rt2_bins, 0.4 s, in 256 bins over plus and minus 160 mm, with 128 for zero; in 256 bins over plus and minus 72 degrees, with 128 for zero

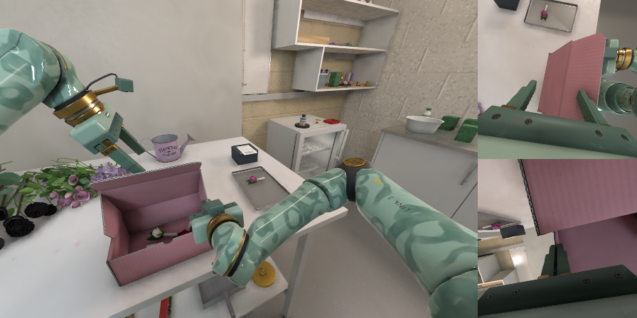R 541 -111 1032, 97 1 -26, -1 100 0, 2. L 585 25 1181, 12 -45 -89, -99 1 -14, 79. Base. Head -24 27. Camera 167 -38 1360, 81 -37 -45, -41 -91 0

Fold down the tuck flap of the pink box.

0 128 128 128 128 128 128 255 120 128 92 128 148 128 97 128 128 128 128 128
